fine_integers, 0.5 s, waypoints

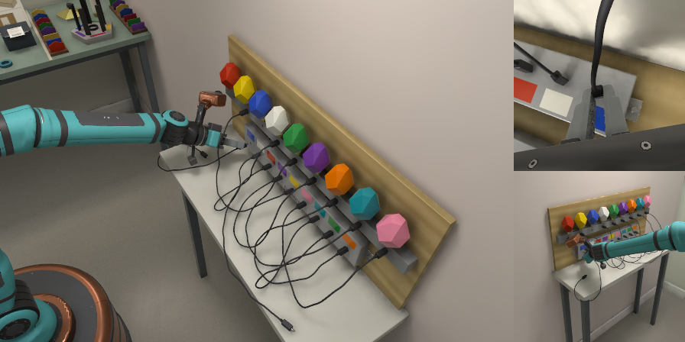R 795 304 902, 87 5 -48, -32 80 -50, 11. Camera 682 -624 1761, 13 68 -72, 98 -18 0
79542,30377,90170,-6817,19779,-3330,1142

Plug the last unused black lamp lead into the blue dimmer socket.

80573,30727,89947,-6887,19798,-3418,31
